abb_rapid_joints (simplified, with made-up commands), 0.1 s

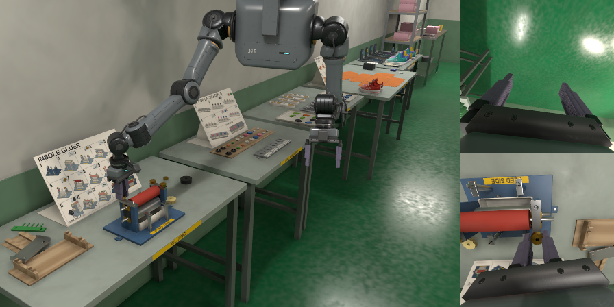R joints 39 7 22 35 31 -71 45, 573 -437 155, 0 0 -100, 99 -11 0, 23. L joints -11 6 0 126 1 -95 -1, 417 279 328, 34 8 -94, 2 100 10, 94. Torso joints 713. Base. Camera 1787 349 908, -89 -26 -38, -29 96 2
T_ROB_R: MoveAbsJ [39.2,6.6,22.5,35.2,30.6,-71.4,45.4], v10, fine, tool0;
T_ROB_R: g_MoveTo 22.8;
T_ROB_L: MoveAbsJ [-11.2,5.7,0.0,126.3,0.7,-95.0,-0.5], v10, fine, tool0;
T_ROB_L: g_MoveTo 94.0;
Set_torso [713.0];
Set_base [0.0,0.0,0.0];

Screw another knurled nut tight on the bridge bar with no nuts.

T_ROB_R: MoveAbsJ [43.3,5.7,27.8,30.0,39.3,-66.7,60.5], v300, fine, tool0;
T_ROB_R: g_MoveTo 9.8;
T_ROB_L: MoveAbsJ [-11.2,5.6,0.0,126.3,0.7,-95.0,-0.6], v10, fine, tool0;
Set_base [0.1,-0.1,0.0];
